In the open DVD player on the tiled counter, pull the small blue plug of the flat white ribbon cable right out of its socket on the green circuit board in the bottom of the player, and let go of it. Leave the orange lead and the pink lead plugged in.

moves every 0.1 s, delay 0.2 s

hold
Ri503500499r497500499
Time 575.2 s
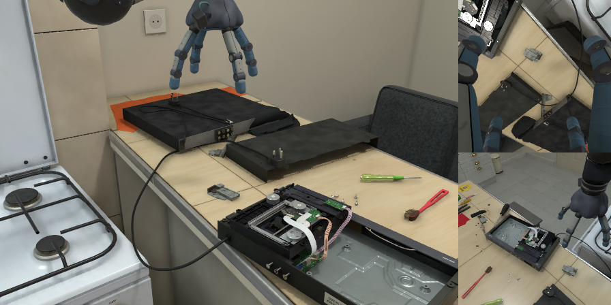C523 R496554455500600500448500585150t500414647i586500647m500586647r414500647e460511402

Ri511500495r489500495
Ri517500491r483500491
Ri520500489r480500489
hold
Ri513500491r487500491
Ri507500494r493500494
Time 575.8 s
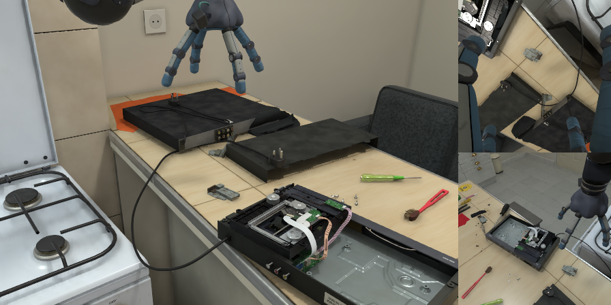C523 R496554455500600500448500585150t500414647i604500638m500586647r396500638e460511402

hold
Ri504500496r496500496
B500497501
B501488503
B502475505
B503463507
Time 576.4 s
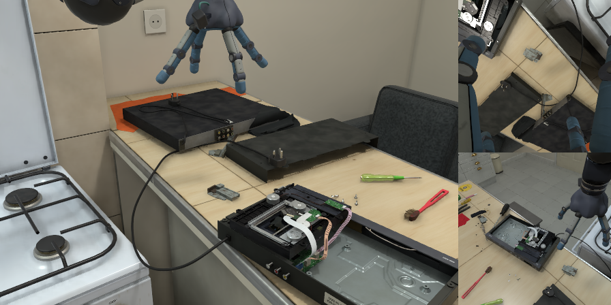C523 R496554454500600501448500585150t500414647i611500633m500586647r389500633e460511402

B504453510
B504445512
B505439513
B505436513
B505435514
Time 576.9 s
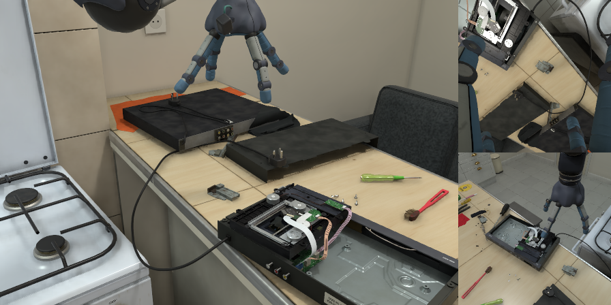C523 R507554438500600500445500583150t500414647i611500633m500586647r389500633e471511386

B505437514
B505442513
B505449511
B504457509
B502467507
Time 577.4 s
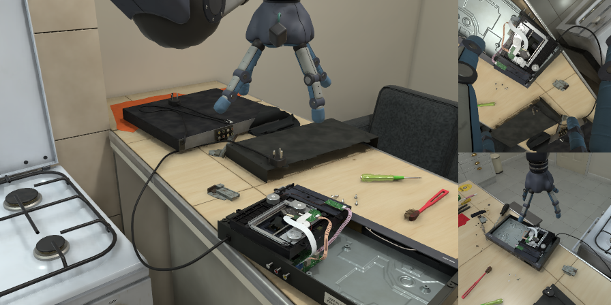C523 R523554415500600500441500580150t500414647i611500633m500586647r389500633e489511361

B501479504
B501491502
hold
hold
hold
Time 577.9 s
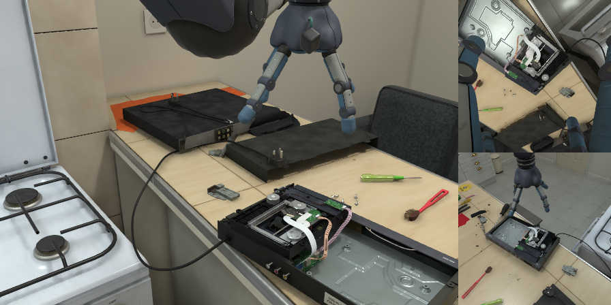C523 R529554406500600501439500579150t500414647i611500633m500586647r389500633e499511350

hold
hold
R503504494502500501500t500503500m500497500
R506508487504501501500t500507500m500494500
R509513477506501501500t500510500m500491500
R511516470509501502500t500511500m500490500
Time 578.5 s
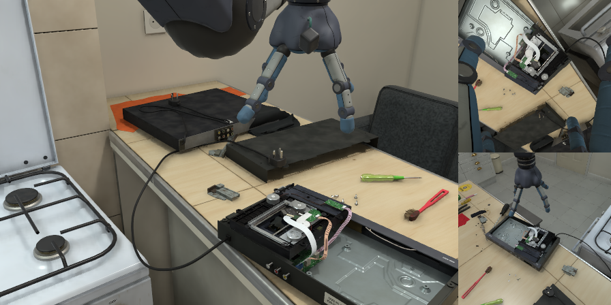C523 R530554406500600502439498579150t500415647i611500633m500585647r389500633e498512349

R511517465510501501500t500509500m500489500
R510514466510501500500t500507500m500489500
R507510473508501499500t500505500m500489500
R504506480505501499500t500505500m500489500
R501503490t500506500m500489500
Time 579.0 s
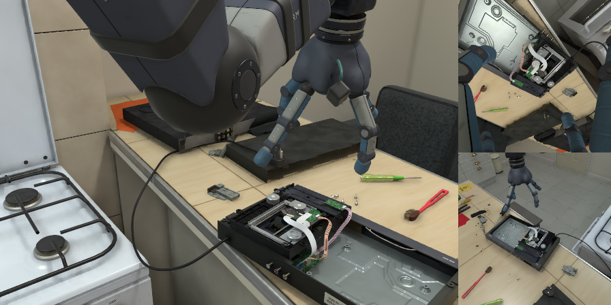C523 R535562390498598518441484579124t500429647i611500633m500570647r389500633e496524333

Rt500507500m500489500
R500500501500500500500t500508500m500489500
Rt500508500m500489500
Rt500508500m500488500
Rt500508500m500488500
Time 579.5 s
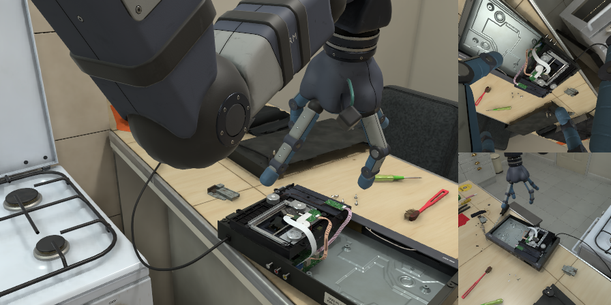C523 R536563385499597522441481579099t500439647i611500633m500554647r389500633e494527328

Rt500507500m500488500
Rt500508500m500488500
Rt500509500m500488500
Rt500511500m500488500
Rt500511500m500487500
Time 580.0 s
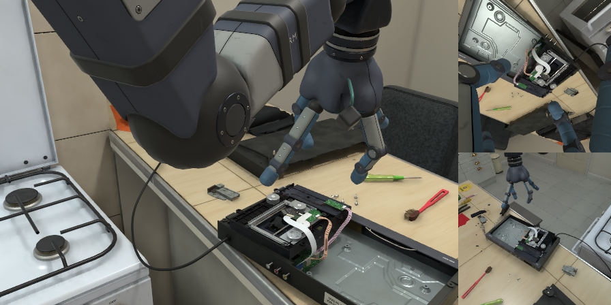C523 R536563385499597522441481579071t500450647i611500633m500538647r389500633e494527328

Rt500512499m500487499
Rt500511499m500487499
Rt500512500m500493500
Rt500511500m500495500
Rt500511500
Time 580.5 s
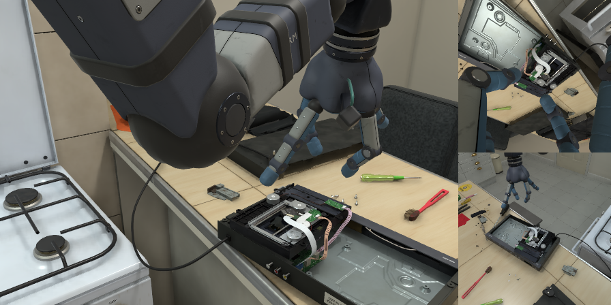C523 R536563385499597522441481579037t500467646i611500633m500520647r389500633e494527328

Rt500511500
R500501500t500506497i503500497m500489495r497500497
R500505500t500501500i504500496m500499500r496500496e500505500
R500511500t500501500e500511500
R500517499t500503499i504500496m500497498r496500496e500517500
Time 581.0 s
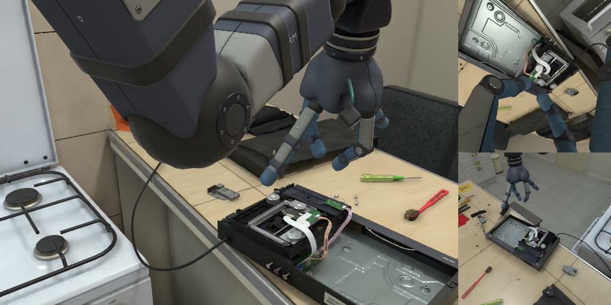C523 R536563385499597522441481579014t500483646i611500633m500514646r389500633e494527328

R500521500t500512494i501500499m500484490r499500499e499520499
R500525500t500501501i504500496m500502501r496500496e499521499
R500524500t500499501m500502501e499521499
R500522500t500502499i503500498m500498499r497500498e500521500
R500520500t500498502i507500494m500506503r493500494e500521500
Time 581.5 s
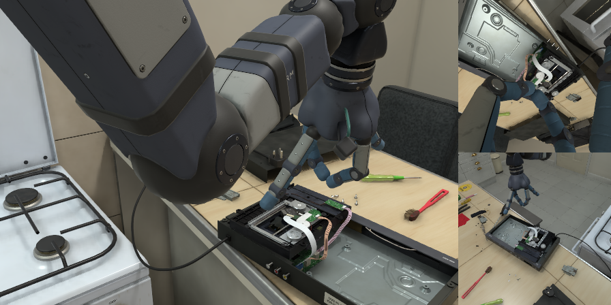C523 R536573385499597522441481579000t500490643i609500634m500504641r391500634e494536328

R500520500t500498502i504500496r496500496e500521500
R500521500i503500497m500508504r497500497e500521500
R500521500e500521500
R500520500e500521500
R500520500e500521500
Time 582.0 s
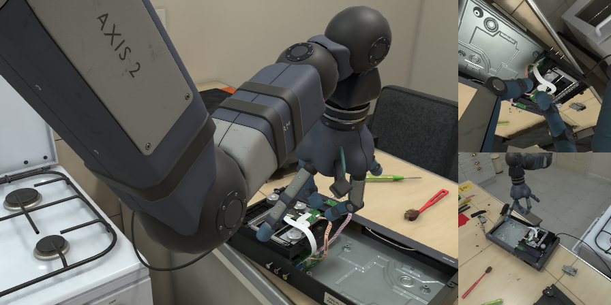C523 R536585385499597522441481579011t500486647i613500630m500513646r387500630e494548328

R500520500e500521500
R500520500e500521500
R500521500e500521500
R500521500e500521500
R500517500e501520501
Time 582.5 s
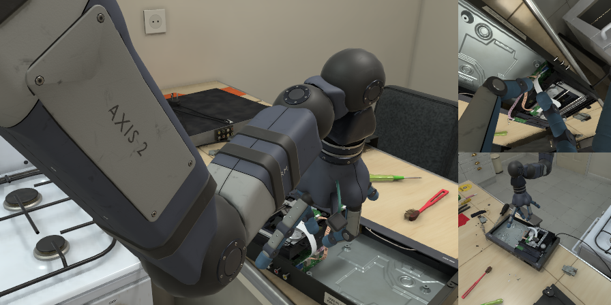C523 R536596385499597522441481579013t500485647i614500629m500514647r386500629e494559328

R500511500e502517501
R501505500
hold
hold
hold
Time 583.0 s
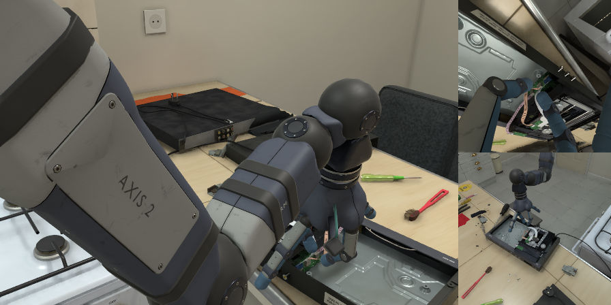C523 R536604385499597522442481579013t500485647i614500629m500514647r386500629e494568328

R499501500
hold
R497504502500500502500
R494507503501500504500
R494508505501500505500
R495508505501500505500
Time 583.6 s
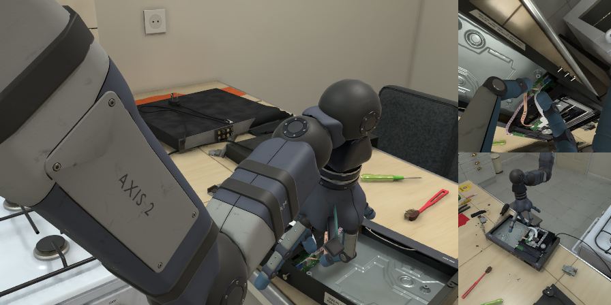C523 R536604385498597522442480579013t500485647i614500629m500514647r386500629e494568329

R495505507
R493503507500499503500
R492502507
R492501508
R491501508
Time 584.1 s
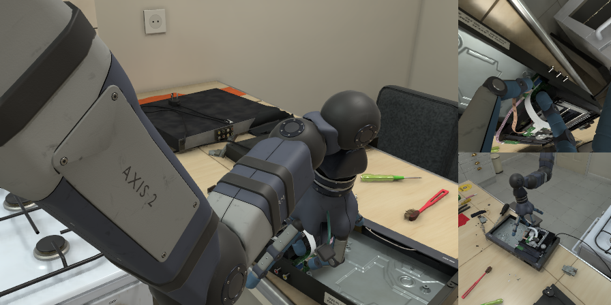C523 R532608389490597524443475578012t500485647i614500629m500514646r386500629e494566331

R492500508501500500500m500502501
R492500507
R493500507
R494500506m499503501
R495500505m499504501
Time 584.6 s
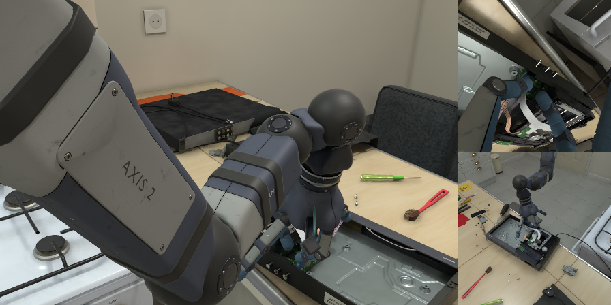C523 R528608392489596524443474578012t500485647i614500629m500513646r386500629e493566333

Rm499505502
R500501500501500501500m498506502
R504502497501500502500
R507504495501500502500m498506502
R509506495501500502500
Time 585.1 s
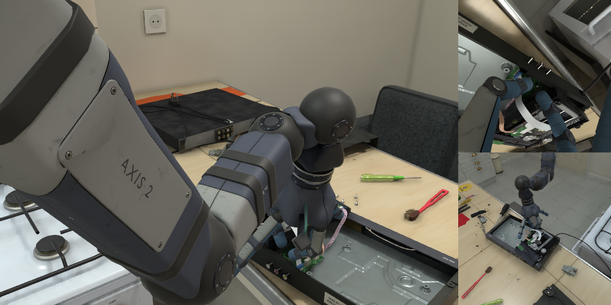C523 R526608394489596525443473578012t500485647i614500629m501513646r386500629e492566334

R509508495501500502500
R507509497501500502500m499500500
R505509499500499502500m499499500
R503508501m499498500
R502506501m499497499
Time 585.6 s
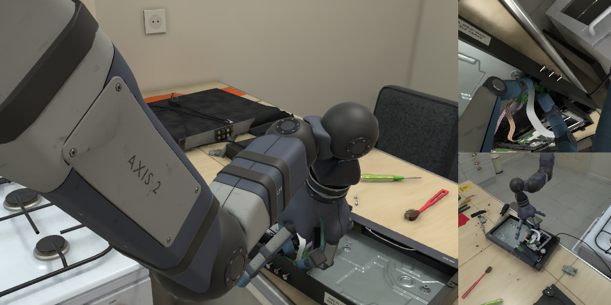C523 R530611392485595527444469577017t500485647i614500629m500519648r386500629e495565335

R500505500
R501503501m500497499
R501502501
Rm500498499
R500500500
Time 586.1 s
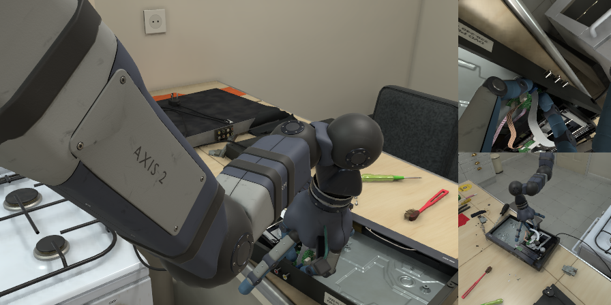C523 R530614392483595526444469577015t500485647i614500629m500516647r386500629e496563337

Rm499498499
hold
Rt500502500m500499500
Rt500505500m500496501
hold
Rt500506500m500495500
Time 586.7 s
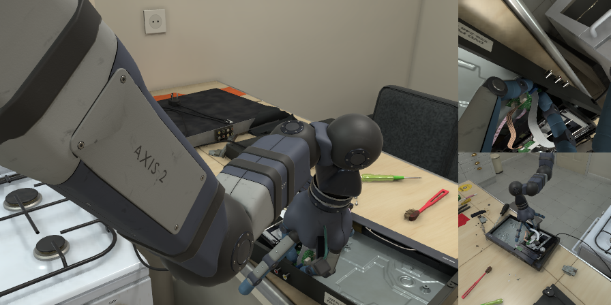C523 R530614392484595526444469577012t500486647i614500629m500514646r386500629e496563337

Rt500500499m500494499
Rt500500499m500494499
Rt500506497m500494497
Rt500509497i497500502m500491495r503500502
Rt500510496i495500504m500491494r505500504
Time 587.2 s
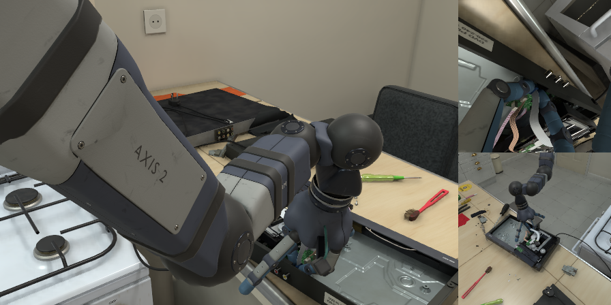C523 R530614392484595526444469577004t500488647i614500629m500508647r386500629e496563337

R501499500500500501500t500509496i495500504m500490494r505500504
R501497500t500510495m500488493
R501495501t500511494i496500503m500487492r504500503
R500495501t500507496i496500503m500492496r504500503
R500494501t500506497m500494497
